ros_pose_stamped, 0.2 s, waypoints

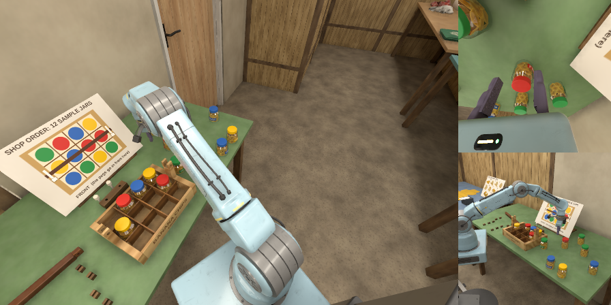R 724 52 126, 0 0 -100, 50 87 0, 56. Base. Camera 5 140 752, 55 -38 -75, -57 -82 0
pose: {position: {x: 0.7245, y: 0.0519, z: 0.1261}, orientation: {x: -0.259, y: -0.966, z: -0.001, w: 0.003}}
gripper: {position: 0.0563}
base: {forward: 0.0000, left: 0.0000, turn_left: 0.000}

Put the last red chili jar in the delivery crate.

pose: {position: {x: 0.7565, y: 0.0139, z: 0.1261}, orientation: {x: -0.259, y: -0.966, z: 0.000, w: 0.000}}
base: {forward: 0.0000, left: 0.0001, turn_left: 0.000}
